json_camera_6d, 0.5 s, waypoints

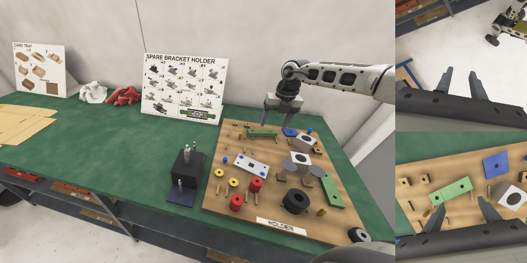R 301 -30 602, 0 77 64, 98 12 -15, 72. L -495 211 181, 0 76 64, 69 47 -55, 36. Base. Head -20 40. Camera 1255, 0 -76 -65
{"right": {"position": [0.301, -0.030, 0.602], "rotation": [0.191, -0.632, 0.751, 0.982, 0.124, -0.146], "gripper": 0.072}, "left": {"position": [-0.495, 0.211, 0.181], "rotation": [0.725, -0.442, 0.528, 0.689, 0.469, -0.553], "gripper": 0.036}, "base": [0.000, 0.000, 0.000], "head": [-0.350, 0.701]}

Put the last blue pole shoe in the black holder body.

{"right": {"position": [0.408, -0.053, 0.627], "rotation": [0.173, -0.639, 0.750, 0.985, 0.110, -0.134], "gripper": 0.072}, "left": {"position": [-0.495, 0.211, 0.181], "rotation": [0.725, -0.442, 0.528, 0.689, 0.469, -0.553], "gripper": 0.036}, "base": [0.000, 0.000, 0.000], "head": [-0.349, 0.701]}
